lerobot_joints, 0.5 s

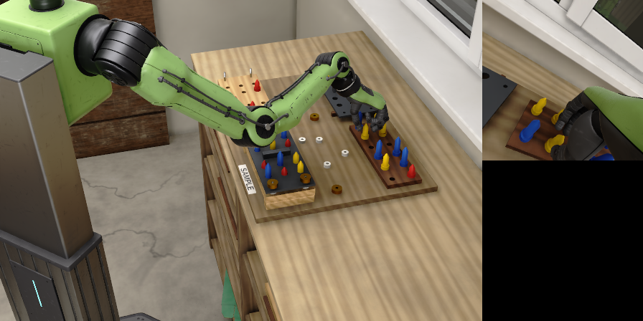R joints 33 31 67 -76 45, 596 -492 69, 0 0 -100, 55 -84 0, 22, tips 15 28 124, 24 66 126, 7 65 125, -10 40 66. Torso joints 815. Base. Camera -805 -963 1060, 68 42 -60, 50 -86 -4
{"j1.pos": 32.8, "j2.pos": 30.6, "j3.pos": 67.2, "j4.pos": -76.4, "j5.pos": 45.3, "grip.pos": 23, "thumb_x.pos": 14.9, "thumb_y.pos": 28.3, "thumb_z.pos": 124.2, "index_x.pos": 23.7, "index_y.pos": 65.5, "index_z.pos": 125.7, "middle_x.pos": 6.7, "middle_y.pos": 65.2, "middle_z.pos": 125.2, "ring_x.pos": -10.1, "ring_y.pos": 40.4, "ring_z.pos": 65.6, "t1.pos": 815.0, "forward.pos": 0.0, "left.pos": 0.0, "turn_left.pos": 0.0}

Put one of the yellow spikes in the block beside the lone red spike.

{"j1.pos": 32.4, "j2.pos": 30.3, "j3.pos": 66.0, "j4.pos": -74.7, "j5.pos": 45.4, "grip.pos": 21, "thumb_x.pos": 15.0, "thumb_y.pos": 30.8, "thumb_z.pos": 124.2, "index_x.pos": 23.7, "index_y.pos": 62.6, "index_z.pos": 125.7, "middle_x.pos": 6.7, "middle_y.pos": 62.8, "middle_z.pos": 125.2, "ring_x.pos": -10.1, "ring_y.pos": 40.4, "ring_z.pos": 65.7, "t1.pos": 815.0, "forward.pos": 0.0, "left.pos": 0.0, "turn_left.pos": 0.0}
